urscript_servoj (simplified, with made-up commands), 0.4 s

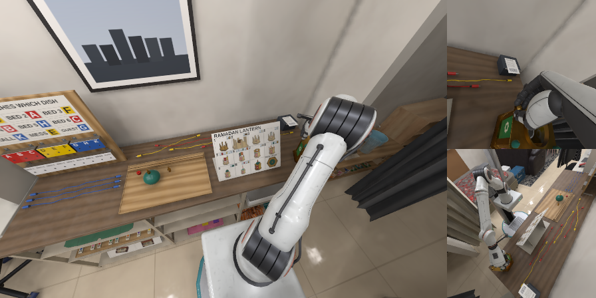R joints 51 35 87 11 27 -31, 558 -541 947, 0 0 -100, 76 -64 0, 8, tips 22 52 176, 34 81 178, 9 83 178, -14 57 86, -30 57 77. Torso joints 531. Base. Head -15 48. Camera 18 134 1597, 65 -17 -74, -26 -97 0
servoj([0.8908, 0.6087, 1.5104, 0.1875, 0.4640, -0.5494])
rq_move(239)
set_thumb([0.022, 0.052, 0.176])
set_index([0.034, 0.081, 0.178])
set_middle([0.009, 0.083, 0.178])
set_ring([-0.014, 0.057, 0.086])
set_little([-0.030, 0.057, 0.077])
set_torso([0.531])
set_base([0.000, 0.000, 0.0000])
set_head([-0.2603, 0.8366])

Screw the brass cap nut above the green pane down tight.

servoj([0.8590, 0.5945, 1.5345, -0.0687, 0.4196, -0.1611])
rq_move(255)
set_thumb([0.025, 0.080, 0.165])
set_index([0.031, 0.066, 0.172])
set_middle([0.008, 0.066, 0.170])
set_ring([-0.015, 0.058, 0.080])
set_little([-0.030, 0.059, 0.073])
set_base([0.000, 0.000, -0.0001])
set_head([-0.2613, 0.8367])
